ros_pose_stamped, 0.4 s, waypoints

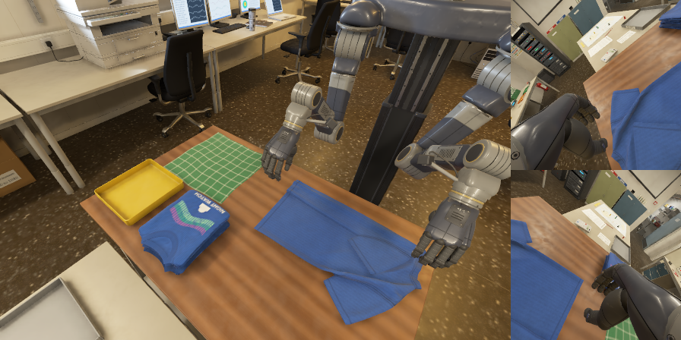R 479 -193 982, 0 0 -100, 100 0 0, 39, tips 15 20 124, 21 74 125, 4 74 125, -12 74 122, -28 76 109. L 484 210 981, 0 -1 -100, -100 1 0, 39, tips 15 -20 124, 21 -73 125, 4 -74 125, -12 -74 122, -28 -76 110. Base. Camera 977 95 1514, -58 -46 -68, -63 78 1
right_pose: {position: {x: 0.4793, y: -0.1930, z: 0.9815}, orientation: {x: 0.707, y: 0.707, z: 0.001, w: 0.002}}
right_gripper: {position: 0.0389}
right_thumb: {thumb_x: 0.0151, thumb_y: 0.0199, thumb_z: 0.1243}
right_index: {index_x: 0.0209, index_y: 0.0735, index_z: 0.1254}
right_middle: {middle_x: 0.0041, middle_y: 0.0741, middle_z: 0.1251}
right_ring: {ring_x: -0.0123, ring_y: 0.0742, ring_z: 0.1219}
right_little: {little_x: -0.0279, little_y: 0.0761, little_z: 0.1093}
left_pose: {position: {x: 0.4843, y: 0.2099, z: 0.9807}, orientation: {x: 0.705, y: -0.709, z: 0.004, w: 0.003}}
left_gripper: {position: 0.0390}
left_thumb: {thumb_x: 0.0146, thumb_y: -0.0198, thumb_z: 0.1245}
left_index: {index_x: 0.0210, index_y: -0.0735, index_z: 0.1253}
left_middle: {middle_x: 0.0040, middle_y: -0.0740, middle_z: 0.1253}
left_ring: {ring_x: -0.0122, ring_y: -0.0742, ring_z: 0.1216}
left_little: {little_x: -0.0275, little_y: -0.0761, little_z: 0.1096}
base: {forward: 0.0000, left: 0.0000, turn_left: 0.000}

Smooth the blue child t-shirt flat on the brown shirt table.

right_pose: {position: {x: 0.5096, y: -0.1904, z: 0.9504}, orientation: {x: 0.707, y: 0.707, z: 0.000, w: 0.001}}
right_gripper: {position: 0.0337}
right_thumb: {thumb_x: 0.0151, thumb_y: 0.0253, thumb_z: 0.1243}
right_index: {index_x: 0.0209, index_y: 0.0703, index_z: 0.1254}
right_middle: {middle_x: 0.0041, middle_y: 0.0729, middle_z: 0.1251}
right_ring: {ring_x: -0.0123, ring_y: 0.0732, ring_z: 0.1219}
right_little: {little_x: -0.0280, little_y: 0.0751, little_z: 0.1093}
left_pose: {position: {x: 0.5318, y: 0.1911, z: 0.9498}, orientation: {x: 0.705, y: -0.709, z: 0.005, w: 0.003}}
left_gripper: {position: 0.0337}
left_thumb: {thumb_x: 0.0157, thumb_y: -0.0254, thumb_z: 0.1235}
left_index: {index_x: 0.0210, index_y: -0.0712, index_z: 0.1253}
left_middle: {middle_x: 0.0040, middle_y: -0.0734, middle_z: 0.1252}
left_ring: {ring_x: -0.0122, ring_y: -0.0721, ring_z: 0.1216}
left_little: {little_x: -0.0274, little_y: -0.0755, little_z: 0.1096}
